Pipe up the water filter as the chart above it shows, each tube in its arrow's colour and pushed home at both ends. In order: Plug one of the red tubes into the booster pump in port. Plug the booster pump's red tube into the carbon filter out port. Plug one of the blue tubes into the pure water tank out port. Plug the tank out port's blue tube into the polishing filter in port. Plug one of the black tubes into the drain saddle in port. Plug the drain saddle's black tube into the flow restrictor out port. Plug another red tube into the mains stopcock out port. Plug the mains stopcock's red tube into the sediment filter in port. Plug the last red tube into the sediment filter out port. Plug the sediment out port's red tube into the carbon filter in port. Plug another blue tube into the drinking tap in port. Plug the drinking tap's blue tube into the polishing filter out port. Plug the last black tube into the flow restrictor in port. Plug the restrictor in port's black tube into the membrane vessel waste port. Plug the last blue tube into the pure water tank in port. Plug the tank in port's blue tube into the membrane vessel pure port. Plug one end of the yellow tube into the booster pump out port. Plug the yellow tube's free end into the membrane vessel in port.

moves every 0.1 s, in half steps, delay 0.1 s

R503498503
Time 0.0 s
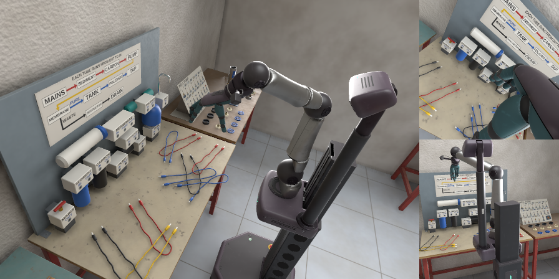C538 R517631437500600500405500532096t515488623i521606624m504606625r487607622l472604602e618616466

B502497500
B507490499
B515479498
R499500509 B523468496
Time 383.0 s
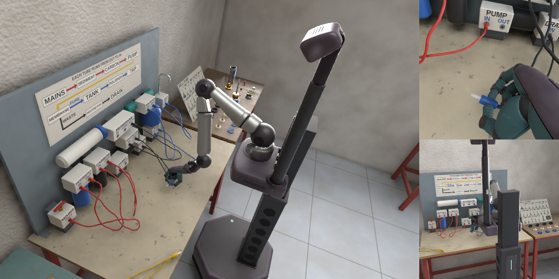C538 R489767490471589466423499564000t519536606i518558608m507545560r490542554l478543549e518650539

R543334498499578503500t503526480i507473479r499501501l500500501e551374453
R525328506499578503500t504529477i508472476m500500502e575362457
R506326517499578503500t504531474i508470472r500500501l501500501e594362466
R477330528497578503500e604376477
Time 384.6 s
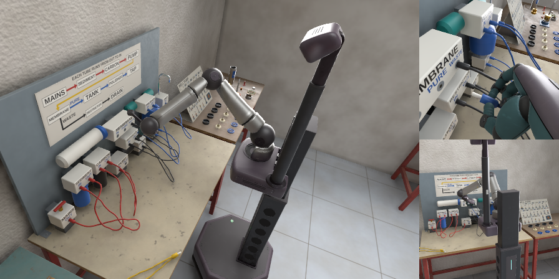C538 R439720521454587517534500594000t518538605i518560607m507545563r490543556l478542550e521637530

hold
R490504507501500502500
R499500503t504525480i507469477m500500499
Rt503522484i506472481m500501498r500501498l500500499
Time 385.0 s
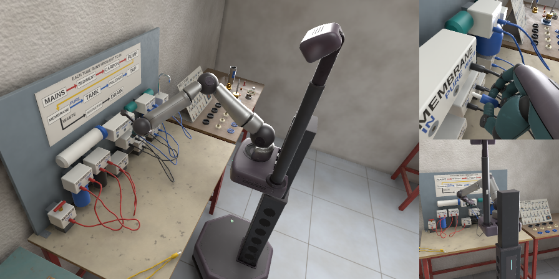C538 R435722523453587518535500594000t518538605i518560608m507545562r490543556l478542550e518640529

Rt502518487i505475484m500501497
R501498502499500498500t502515491i504479488
R491496504493500485500t502513491i504481489m500499500
R478494505488500473500
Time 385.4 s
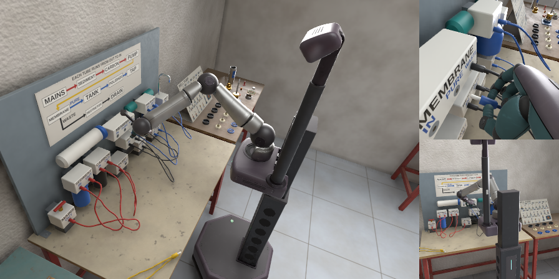C538 R434722523455587518535499594001t518536606i519557608m507546560r490544554l478542549e518641529

R473494508487500471500t502516490i503483490m500499502r500500501l500500501
R471496509
R478498510
R482498508
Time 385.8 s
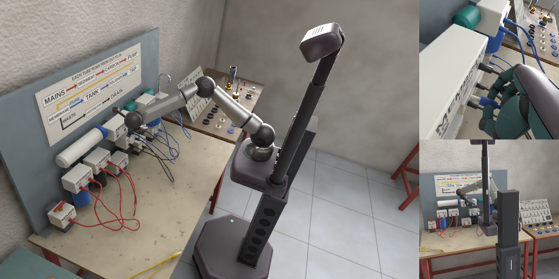C538 R430722523466593512535500594001t518535606i519557608m507545562r490544555l478542550e515645527

R486498508
R488498508
R492498506
Rt504518489i503482488m500500501
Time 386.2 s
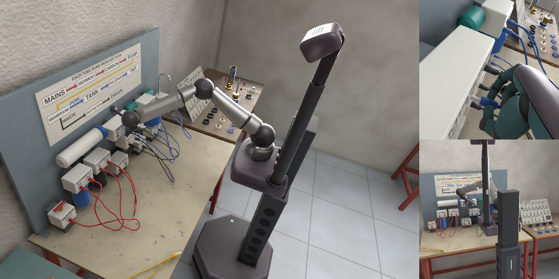C538 R429722524466593512535500594001t517535606i519557608m507545562r490544555l478542550e514646527

Rt505521487i504479486
Rt506524484i505477483
Rt506527480i506474480
Rt507529477i507472477
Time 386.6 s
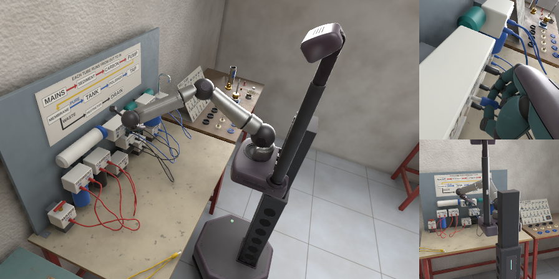C538 R428722524466593512535500594001t516535606i518557608m507545563r490544555l478542550e514647527

Rt507532474i508471474
R503498503i508470474
R513496499
R521496497i508469473
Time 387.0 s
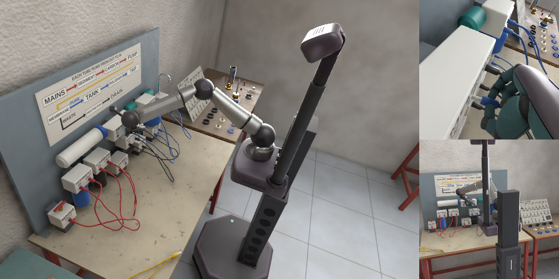C538 R428722524466593512535500594000t517537606i518559608m507545563r490544555l478542550e514646527

R526496495
R524496494t506527478i508470476m500500499
Rt505523482i506473480m500501498r500500499l500500499
Rt504520486i505476484m500501497r500501498l500501499
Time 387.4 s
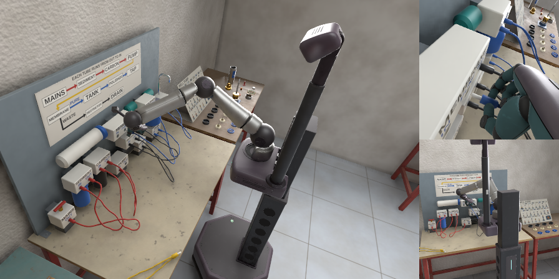C538 R431721523466593512535500594000t518538606i518559608m507546562r490544555l477542550e516644528

R504500500t503516489i504479488
Rt503514491i504482490m500499500r499500500l501500500
hold
hold
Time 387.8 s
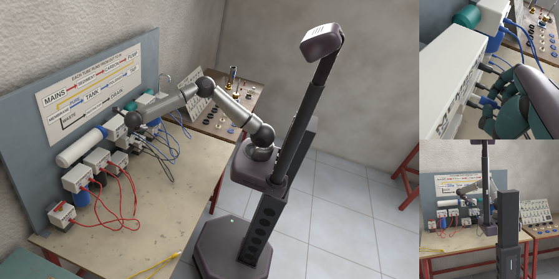C538 R431722523466593512535500594001t519536606i518557608m507545560r489544554l478543549e516644528

Rm500500502r500500501l501499501
hold
hold
R505498502
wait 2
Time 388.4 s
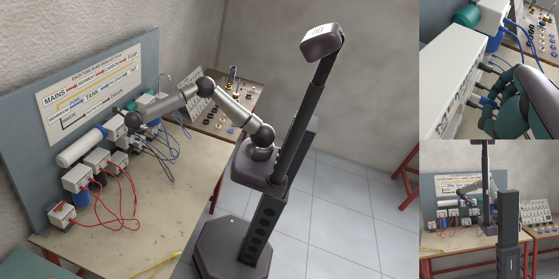C538 R432722523466593512535500594001t519535606i518557608m507545562r490544555l478542550e516644528

R503498501
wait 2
R498498505500498500500
R492500510499496498500
R489500514
R486500513
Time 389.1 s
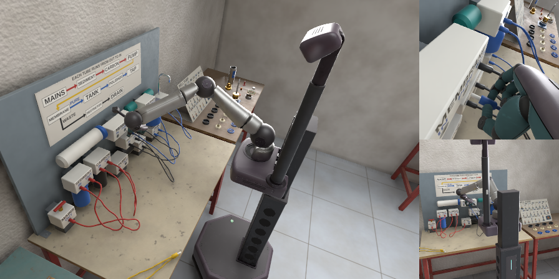C538 R431722524466593512534500594001t519535606i518557608m507545562r490544555l478542550e516645528

R486498508
R487498506
hold
R497498503
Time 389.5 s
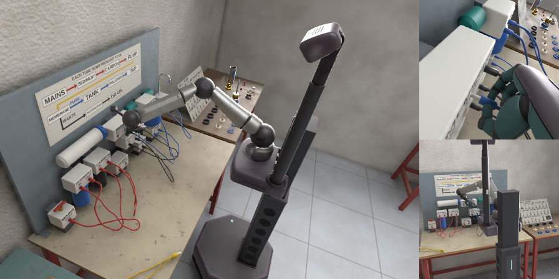C538 R429722525467594512533500594001t520535606i518557608m507545562r490544555l478542550e515646528

hold
Rt502519488i505480487
Rt502523485i505478484
Rt503525482i506475481
Rt503529478i507472476
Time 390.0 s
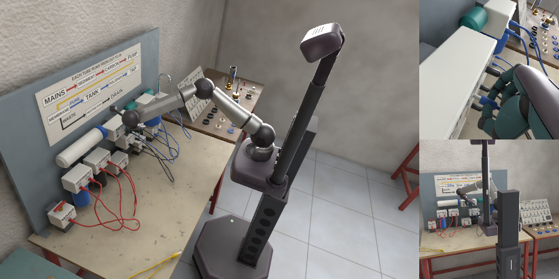C538 R428722525467594512533500594001t519536606i518557608m507545562r490544555l478542550e515646527

R499496503500506500500t504531475i508470473
R497496503500510500500
R494496505500512500500
R491496509
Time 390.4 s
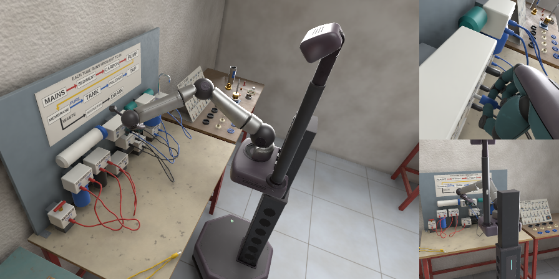C538 R428722525467594512536500593000t519537606i518558608m507545562r490544555l478542550e514647526

R487496510
R483496512501502502500
R483496510
R483496510
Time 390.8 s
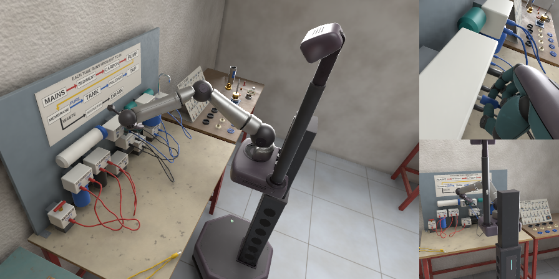C538 R426722526468594513538500592000t517538606i518559608m507545562r490544555l478542550e512649525

R481496511
R479496512
R481496511
R483496510
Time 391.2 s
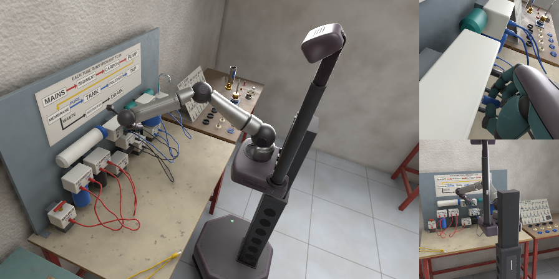C538 R425722526467593514539500592000t514539605i518560608m507545562r490544555l478542550e512650524

hold
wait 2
R495498504t506522484i506473482
R499498503500500500500t502508495i502489495
R501498502t500499500i500501500
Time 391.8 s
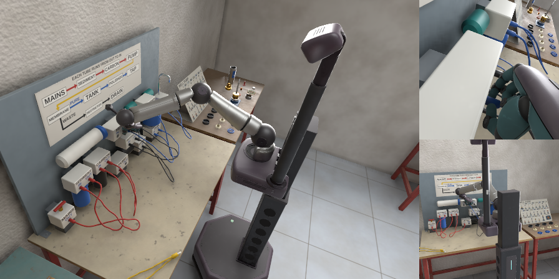C538 R424722526467593514539500592000t514539605i518560608m507545562r490544555l478542550e511651524

R502498499t500497500i499503500
R508490499499498498500t500495501i499505500
R519476494t502488502i499509499m500499505r500498504l501498502
R536446484500494500500t503489502i499508499m500498507r500497506l501498505
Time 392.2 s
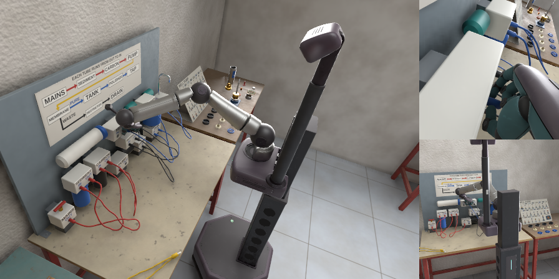C538 R424721526467594514539500592005t514534605i518564608m507545562r490544556l478542550e512650524

R552422470500488500500t503494501i500503500m500499508r501496505
R566414451500468500500i500499500m500499507r500499505l500499506
R578422434501446502500r500500504e576400538
R580444420501430502500i500498500l500499504
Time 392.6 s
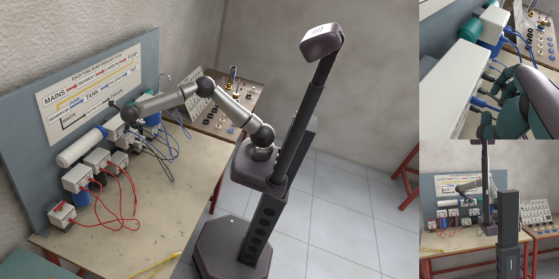C538 R431711521466593511530500595015t517526607i517569608m507543572r490540563l479539557e520637528

R580466414501422502500m500500501r500500502l500500502
R576486411499420503500r500500502
R571500409499418503500
R569510410498418501500
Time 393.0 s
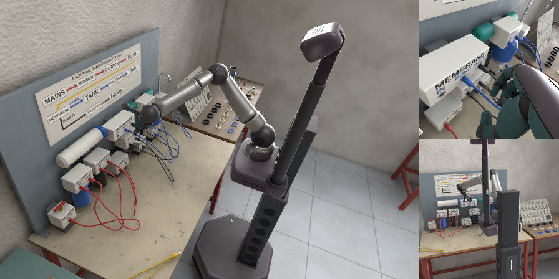C538 R442706508463593497491499600014t517526607i517567608m507543574r490540566l478539559e532625533

R566518409498416501500
R563526410498416501500e544482535
R561530411499416503500e536492536
R558534410496418502500
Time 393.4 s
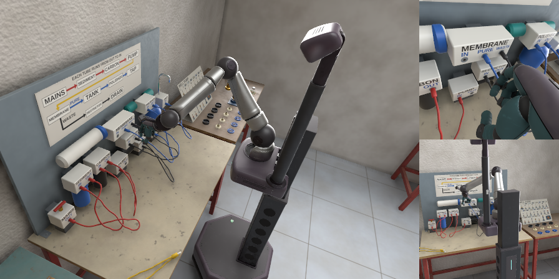C538 R452708493467593481450500586013t517526607i517567608m507543574r490540566l478539560e539621538

R558536410496418502500
R556540409496418502500
R554544410496418502500
R554548410496418502500e487536534
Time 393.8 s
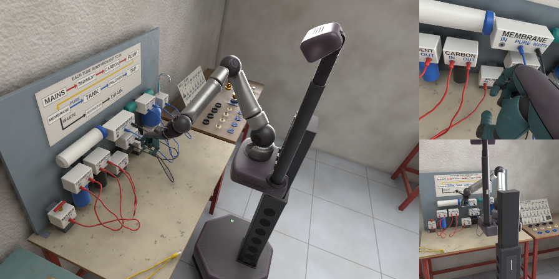C538 R460714479477592468418500558013t517526607i517567608m507543574r490540566l478539560e541623543

R551548409496418502500e480544533
R551552409496418502500e471548528
R549552410496418502500e465548516
R549554410496418502500e459542501
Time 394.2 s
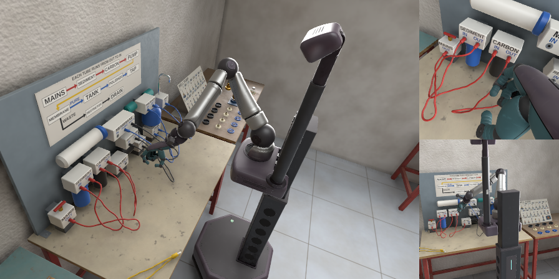C538 R468722465493592461402500518013t517526607i517567608m507543574r490540566l478539560e538629547

R546554413497420499500e457530482
R539548425497430499500e458514466
R530540440497444499500e465498452
R524532452498454501500e473480435
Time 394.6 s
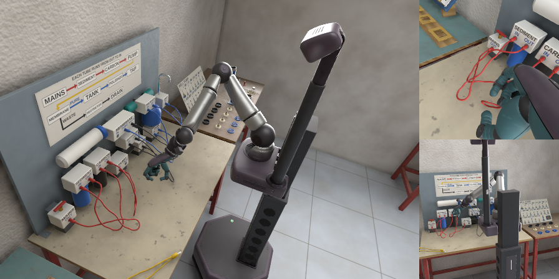C538 R475730452510591460402501478013t517526607i517567608m507543574r490540566l478539560e531633543

R524530456497460499500e483448389
R522532453498456501500
R526536440496446502500
R529542428496434502500
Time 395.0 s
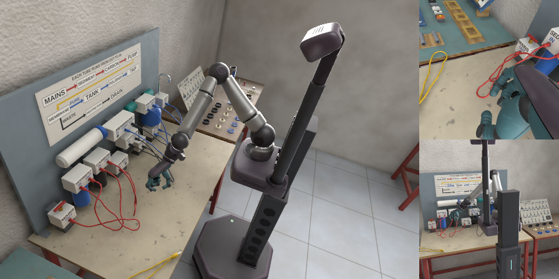C538 R479736445519591462410501456013t517526607i517567608m507543574r490540566l478539560e528624523

R536552420497426499500
R541562420499420498500
R543568419501418497500
R542570418501418497500
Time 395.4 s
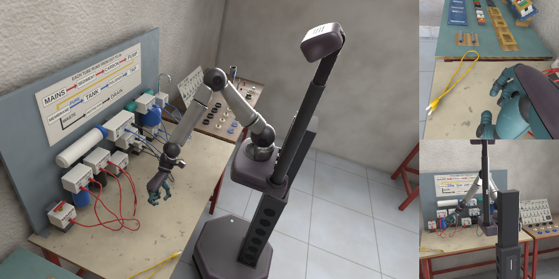C538 R484744433532590470433499426013t517526607i517567608m507543574r490540566l478539560e520629505

R541570416500418496500
R539570417498418496500e453594392
R536572420499418498500
R533574422499418498500
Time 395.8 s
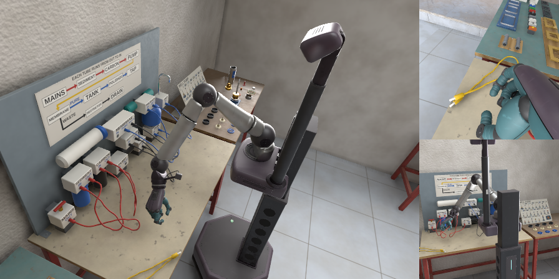C538 R490754421543589487470500404013t517526607i517567608m507543574r490540566l478539560e513642489

R532574424499418498500
R527576429501418497500
R522576433501418497500
R515574445501426497500
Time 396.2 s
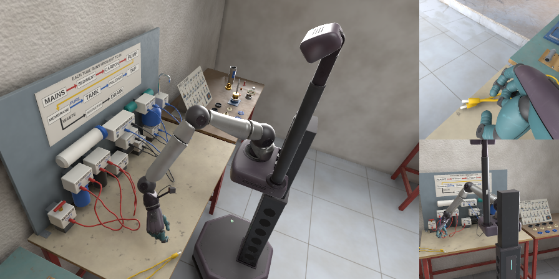C538 R494766410546589506513500401013t517526607i517567608m507543574r490540566l478539560e510661472

R506564460500440500500
R500548476500460500500
R498528490
R498514496500490500500
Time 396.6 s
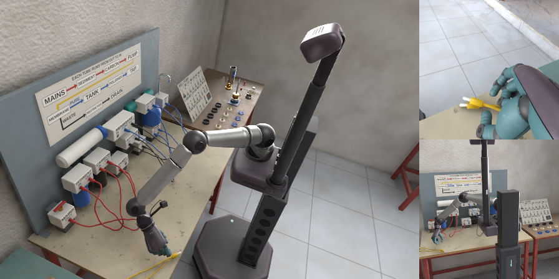C538 R495776404542588520543500410014t517526607i517567608m507543574r490540566l478539560e511678462

hold
hold
hold
hold
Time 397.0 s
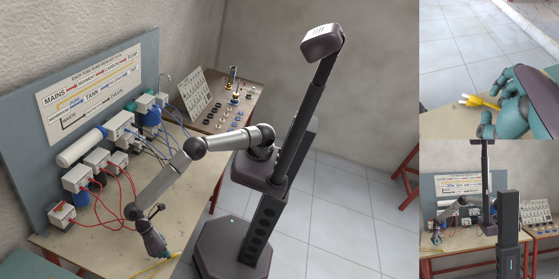C538 R494777403542588521546500411014t517526607i517567608m507543574r490540566l478539560e511680461

R525512497
R544528495500502500500
R552542494500504500500
R544546495
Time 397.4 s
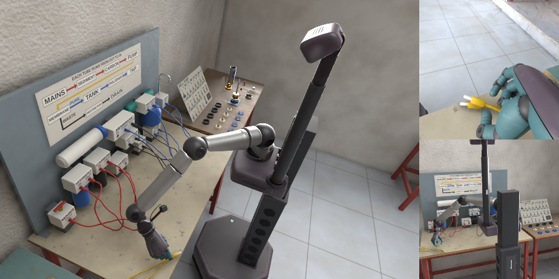C538 R499780403542588521545500411013t517526607i517567608m507543574r490540566l478539560e511680461

R528546498
R515542500
R509534500
R504526500
